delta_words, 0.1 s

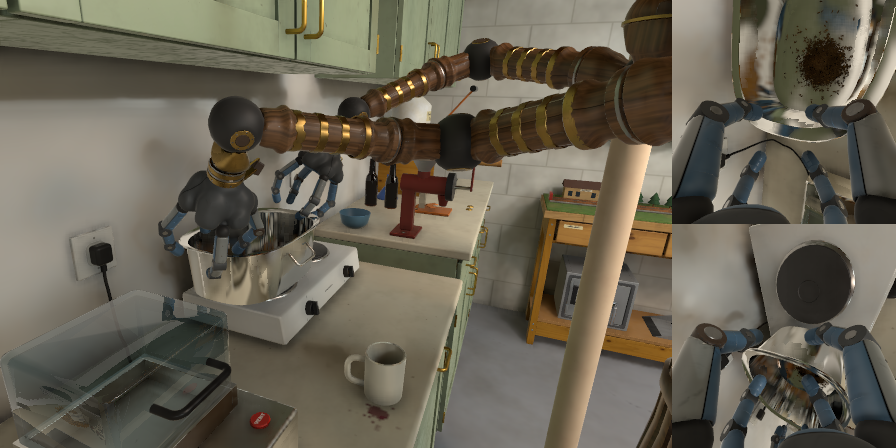R -100 287 1073, -52 85 -6, 31 12 -94, 87, tips 0 -54 179, 53 0 179, 0 53 179, -53 0 178. L -237 287 750, -32 85 41, 89 13 43, 88, tips 0 54 179, 54 0 179, 0 -54 179, -54 0 179. Camera 516, 1 30 95, 100 -2 0

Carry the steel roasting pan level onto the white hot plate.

R right 28 up 18 away 8 tipaway 0 open 3t500499500i501500500m500502500r498500500 L right 14 up 17 near 26 tipaway 0 open 1t500501500i501500500m500499500r499500500
